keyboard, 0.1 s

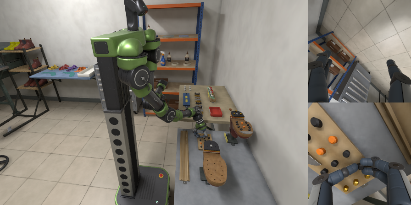R 346 925 1062, -1 100 0, -74 0 68, 4, tips 0 -11 129, 12 9 130, -12 11 131. L 21 818 1534, 6 88 47, -79 33 -52, 126, tips 0 75 145, 12 -74 147, -12 -74 147. Base. Camera 1703, -2 48 88, 100 3 0

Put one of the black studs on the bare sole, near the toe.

R> d1 r11 s6 x4
